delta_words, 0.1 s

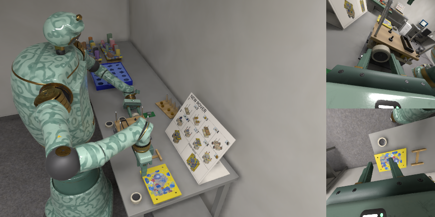R -41 784 641, 1 100 -1, -39 2 92, 45. L -118 940 1176, 30 30 -90, -89 -25 -38, 50. Base. Camera 1008, 4 59 80, 100 -6 0

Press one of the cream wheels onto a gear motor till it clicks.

R near 1 L near 3 tipaway 0 close 13 B500500500
